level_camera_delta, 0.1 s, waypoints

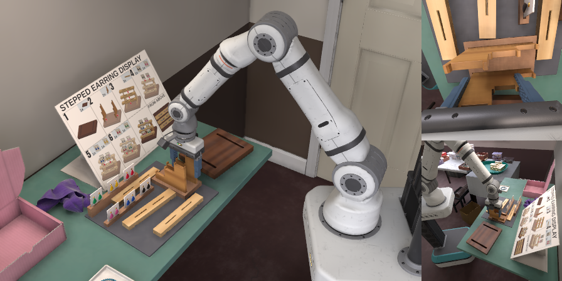R -81 1047 1245, 0 100 0, -80 0 60, 79. Base. Camera 1111, 0 60 80, 100 1 0

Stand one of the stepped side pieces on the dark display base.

R500490500499501500490 B500500500
